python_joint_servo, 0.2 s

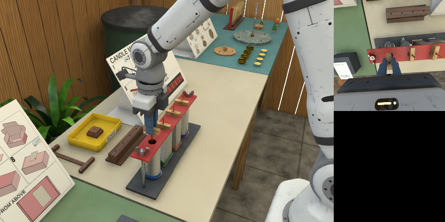R joints 5 21 115 0 45 -12, 522 -42 192, -1 0 -100, 11 -99 0, 14. Torso joints 545. Base. Camera 150 509 686, 42 -72 -55, -86 -51 1
arm.servo_j([0.091, 0.371, 1.999, 0.002, 0.780, -0.201])
arm.gripper.move(0.014)
torso.move(0.545)
base.move(0.000, 0.000, 0.000)

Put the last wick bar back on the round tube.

arm.servo_j([0.093, 0.406, 2.016, 0.003, 0.728, -0.203])
arm.gripper.move(0.000)
